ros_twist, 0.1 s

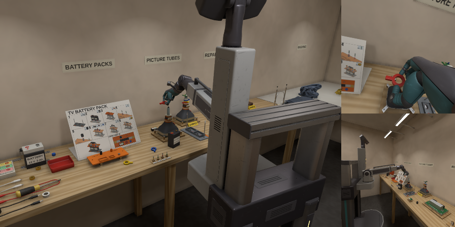R 725 62 1059, 6 40 -91, 99 -13 1, 11, tips 17 26 104, 17 72 105, 7 33 70, -8 30 64, -17 31 56. Base. Camera -748 727 1603, 84 -41 -35, -43 -90 2

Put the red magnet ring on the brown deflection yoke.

twist: {linear: {x: 0.091, y: -0.199, z: -0.045}, angular: {x: 0.01, y: 0.00, z: 0.26}}
gripper: {position: 0.000}
thumb: {thumb_x: 0.000, thumb_y: 0.000, thumb_z: 0.000}
index: {index_x: 0.000, index_y: 0.000, index_z: 0.000}
middle: {middle_x: 0.000, middle_y: 0.000, middle_z: 0.000}
ring: {ring_x: 0.000, ring_y: 0.000, ring_z: 0.000}
little: {little_x: 0.000, little_y: 0.000, little_z: 0.000}
cmd_vel: {linear: {x: 0.000, y: 0.000}, angular: {z: 0.00}}
